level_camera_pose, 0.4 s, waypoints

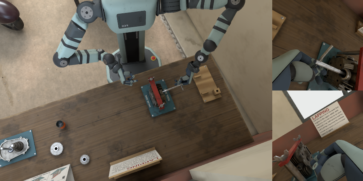R -27 1234 457, 97 17 -16, -16 1 -99, 0, tips 17 37 67, 15 40 104, 5 37 62, -8 34 55. L 193 1217 429, -91 28 -30, -39 -81 43, 0, tips 12 -52 97, 18 -36 103, 4 -24 94, -9 -37 46. Base. Camera 1335, -2 95 31, 100 2 0
R493808364597517484484501401000t500500500i500500500m500500500r500500500 L548804357409528470461419543000t500500500i500500500m500500500r500500500 B500500500

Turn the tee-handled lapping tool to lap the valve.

R493809364i500499500 L549801356409529470487412454000t506481484i496515491m500501499
